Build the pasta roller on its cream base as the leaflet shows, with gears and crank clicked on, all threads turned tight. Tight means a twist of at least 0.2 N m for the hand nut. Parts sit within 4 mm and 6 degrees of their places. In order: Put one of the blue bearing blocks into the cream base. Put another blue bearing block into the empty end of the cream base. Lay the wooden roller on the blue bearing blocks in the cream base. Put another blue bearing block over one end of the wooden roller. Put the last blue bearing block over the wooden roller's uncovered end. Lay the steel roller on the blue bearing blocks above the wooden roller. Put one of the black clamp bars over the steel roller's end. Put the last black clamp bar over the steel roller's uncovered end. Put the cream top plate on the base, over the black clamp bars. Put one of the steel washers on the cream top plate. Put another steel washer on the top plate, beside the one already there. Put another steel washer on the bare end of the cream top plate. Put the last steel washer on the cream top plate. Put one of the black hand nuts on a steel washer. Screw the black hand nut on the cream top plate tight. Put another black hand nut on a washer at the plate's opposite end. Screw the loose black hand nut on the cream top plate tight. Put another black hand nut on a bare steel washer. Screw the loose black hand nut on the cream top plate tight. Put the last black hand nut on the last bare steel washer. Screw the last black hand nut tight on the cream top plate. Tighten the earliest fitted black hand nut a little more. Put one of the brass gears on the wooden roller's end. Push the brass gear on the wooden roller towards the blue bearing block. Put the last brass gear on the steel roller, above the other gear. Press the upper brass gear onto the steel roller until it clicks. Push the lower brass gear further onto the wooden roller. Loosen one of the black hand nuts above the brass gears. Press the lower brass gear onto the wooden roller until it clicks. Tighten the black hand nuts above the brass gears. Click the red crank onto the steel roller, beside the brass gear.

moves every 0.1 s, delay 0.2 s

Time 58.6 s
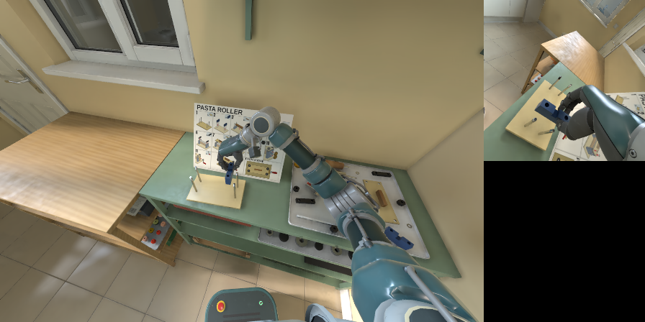C549 R487616343498600498401498516013t515533624i524561625m507561625r490543556l478542551e571603297 E497548

hold
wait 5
R501500498
R503500498i498493498m499491495
R504501498
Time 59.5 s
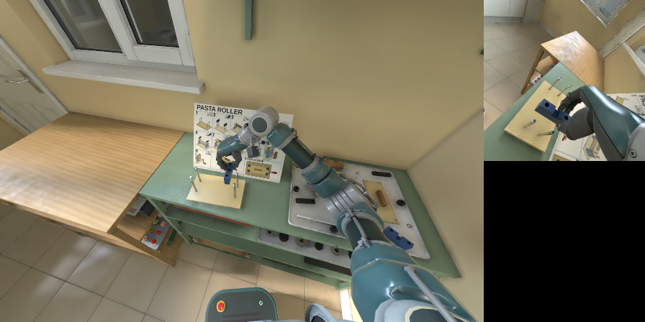C549 R487616343498600498401498516013t515533624i524561625m507561625r490543556l478542551e570603298 E497548

R504501498501500500500
R504501498
R505501498501501500500
R505501498
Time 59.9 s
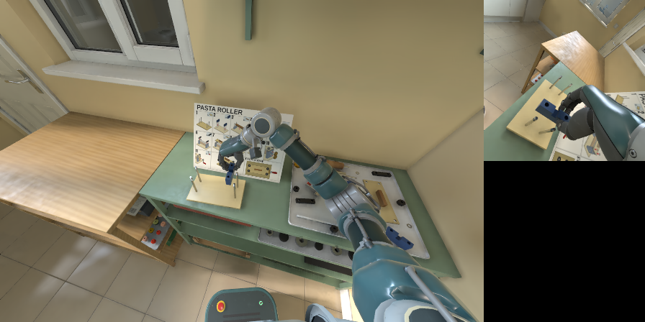C549 R489616342498600498401498516013t515533624i523562625m506561624r490543556l478542551e572604297 E497548

R505501498
R504501498501500500500
R504501498
R505501498
